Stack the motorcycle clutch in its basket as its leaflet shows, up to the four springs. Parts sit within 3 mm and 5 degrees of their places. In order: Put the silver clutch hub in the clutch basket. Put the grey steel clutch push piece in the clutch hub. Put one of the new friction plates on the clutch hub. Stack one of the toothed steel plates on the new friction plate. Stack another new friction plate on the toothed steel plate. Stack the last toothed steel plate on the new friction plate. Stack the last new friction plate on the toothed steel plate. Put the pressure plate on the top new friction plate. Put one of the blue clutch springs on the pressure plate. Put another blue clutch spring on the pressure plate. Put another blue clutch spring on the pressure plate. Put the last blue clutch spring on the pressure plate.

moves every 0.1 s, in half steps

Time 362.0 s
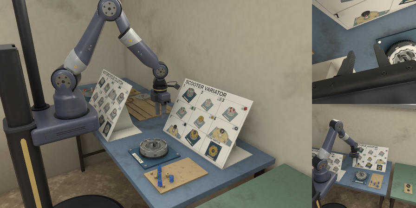C522 R505632543500600500550500414046e454507538

R508494605
R499496604
R490498603
R480500604
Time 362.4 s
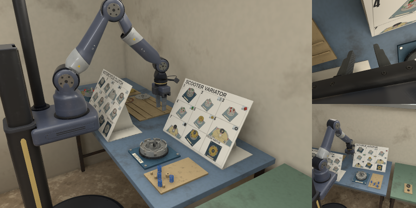C522 R505632566499600500550500414046e453508550

R472502602
R463504599
R456506595
R448506592501498498500
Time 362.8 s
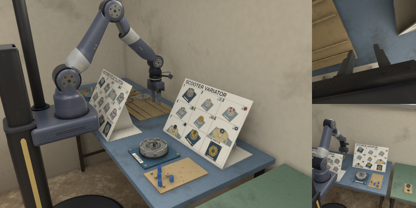C522 R498633588500600500550500414046e450510561

R443508589
R443508585
R442508587
R441508588
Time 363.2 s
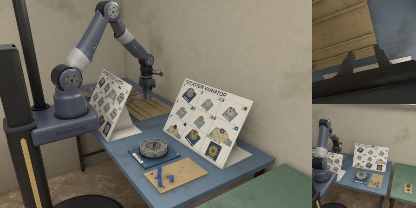C522 R483635610500600500551499414046e443512575

R442508587
R440510586502498501500
R442510587
R442508587
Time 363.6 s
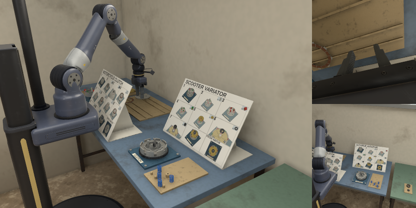C522 R472637627500600500552500414046e438515583

R442508587
R442508587
R442510587
R442508587
